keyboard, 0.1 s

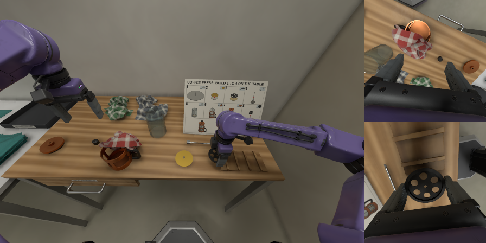R 163 503 286, 1 100 0, -1 0 -100, 83. L -339 282 309, 0 100 0, -98 0 -18, 94. Base. Head 0 45. Camera 1404, 0 71 71, 100 0 0

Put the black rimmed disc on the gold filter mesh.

R> a18 w1 x3
